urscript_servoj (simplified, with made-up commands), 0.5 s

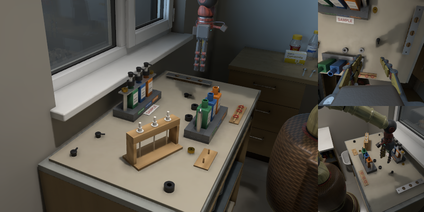R joints -9 9 22 92 1 58 -24, 580 91 201, -2 1 -100, 54 -84 -2, 62. Torso joints 165. Base. Camera -242 1075 655, 66 -59 -47, -66 -75 3
servoj([-0.1539, 0.1569, 0.3814, 1.5981, 0.0212, 1.0157, -0.4224])
rq_move(135)
set_torso([0.165])
set_base([0.000, 0.000, 0.0000])

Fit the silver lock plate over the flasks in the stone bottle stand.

servoj([-0.0052, 0.4311, 0.3262, 1.3172, 0.0107, 1.0661, -0.4600])
set_base([0.000, 0.000, -0.0001])
